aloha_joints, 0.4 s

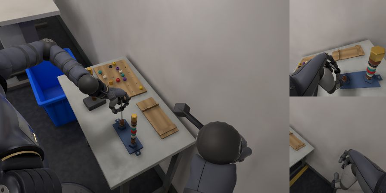R joints 132 82 -106 113 -94 79 -148, 478 -391 385, 0 0 -100, 100 0 0, 21, tips 16 22 106, 17 73 107, 6 44 74, -10 40 66, -22 39 59. L joints 65 34 -83 124 30 -87 102, 475 40 142, 4 -25 -97, -98 -18 0, 8, tips 17 -30 106, 18 -63 108, 7 -45 65, -10 -42 57, -22 -42 52. Torso joints 726. Base. Camera 143 -465 895, 45 50 -74, 78 -62 6
[1.132, 0.596, -1.453, 2.159, 0.525, -1.513, 1.779, 0.09, 0.017, -0.030, 0.106, 0.018, -0.063, 0.108, 0.007, -0.045, 0.065, -0.010, -0.042, 0.057, -0.022, -0.042, 0.052, 2.297, 1.432, -1.851, 1.979, -1.640, 1.380, -2.588, 0.22, 0.016, 0.022, 0.106, 0.017, 0.073, 0.107, 0.006, 0.044, 0.074, -0.010, 0.040, 0.066, -0.022, 0.039, 0.059, 0.726, 0.000, 0.000, 0.000]

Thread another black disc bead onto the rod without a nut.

[1.007, 0.588, -1.545, 2.051, 0.348, -1.380, 1.813, 0.04, 0.018, -0.032, 0.105, 0.019, -0.059, 0.106, 0.007, -0.045, 0.065, -0.011, -0.042, 0.057, -0.021, -0.041, 0.052, 2.295, 1.433, -1.852, 1.981, -1.641, 1.378, -2.587, 0.22, 0.016, 0.023, 0.106, 0.017, 0.073, 0.107, 0.006, 0.044, 0.073, -0.010, 0.040, 0.065, -0.021, 0.039, 0.059, 0.727, 0.000, 0.000, 0.000]
